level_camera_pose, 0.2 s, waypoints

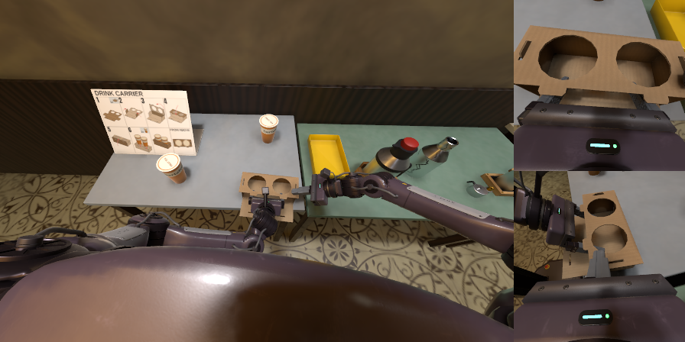R 152 631 307, -80 57 18, 22 0 98, 0. L 43 693 323, 9 62 78, 99 0 -11, 110. Base. Camera 710, 0 84 54, 100 0 0
R538658327420557518522500598000 L511673331509562578599500489110 B500500500

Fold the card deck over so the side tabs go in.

R538659327420558518522500598000 L510676330509564576599501488110
